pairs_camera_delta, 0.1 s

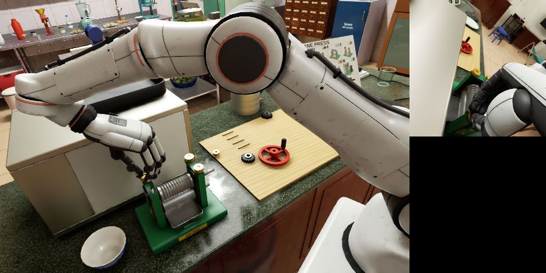R -166 90 664, 12 83 54, 97 -22 12, 2, tips 16 56 173, 31 77 176, 5 83 177, -18 78 173, -39 81 155. Base. Camera 626, -9 -82 -56

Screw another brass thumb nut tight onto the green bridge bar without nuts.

position x=+2 y=+5 z=+1 rotation rx=-0.1 ry=-1.2 rz=-0.9 grip=-2 thumb thumb_x=+8 thumb_y=+18 thumb_z=-6 index index_x=-2 index_y=-9 index_z=-4 middle middle_x=+1 middle_y=-7 middle_z=-3 ring ring_x=+0 ring_y=+2 ring_z=+0 little little_x=+0 little_y=+2 little_z=+0
